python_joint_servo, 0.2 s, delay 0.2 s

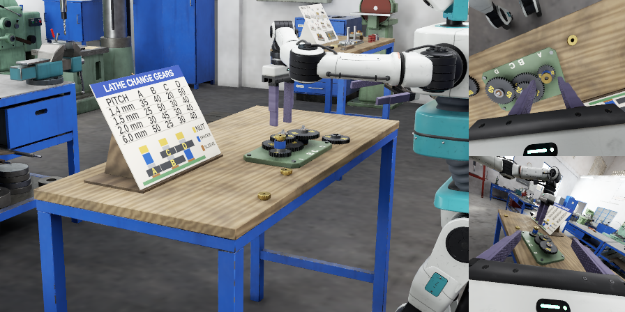R joints -13 6 35 137 96 -84 117, 366 -179 1036, 56 82 -7, 81 -54 22, 128. L joints 91 26 -81 82 -90 100 -134, 519 126 986, 0 0 -100, 18 98 0, 56. Torso joints 360. Base. Camera -395 2007 1441, 48 -84 -26, -87 -50 0
right.servo_j([-0.226, 0.112, 0.618, 2.387, 1.682, -1.468, 2.039])
right.gripper.move(0.128)
left.servo_j([1.591, 0.454, -1.409, 1.431, -1.578, 1.744, -2.344])
left.gripper.move(0.056)
torso.move(0.360)
base.move(0.000, 0.000, 0.000)

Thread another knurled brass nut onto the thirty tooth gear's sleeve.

left.servo_j([1.588, 0.453, -1.404, 1.429, -1.581, 1.748, -1.607])
